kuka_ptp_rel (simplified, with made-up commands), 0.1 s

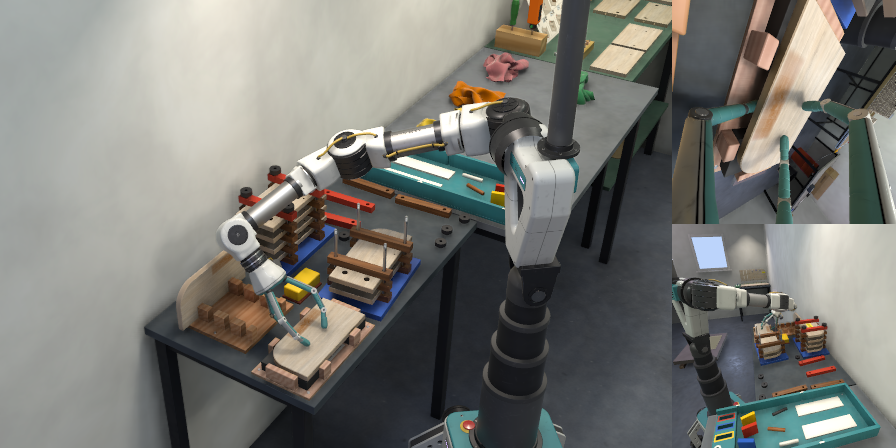R joints 77 17 -100 46 -52 89 66, 527 28 49, -55 41 -73, -51 52 68, 66, tips 0 -42 199, 33 19 199, -33 20 199. Torso joints 361. Base. Camera 625 1570 1437, -8 -82 -57, -99 10 0

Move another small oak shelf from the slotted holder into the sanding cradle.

PTP_REL {A1 0.05, A2 -0.74, A3 -0.17, A4 -2.71, A5 0.18, A6 1.27, A7 -1.53}
GRIP(64.2)
SET_thumb({thumb_x 0.0, thumb_y 1.8, thumb_z 0.0})
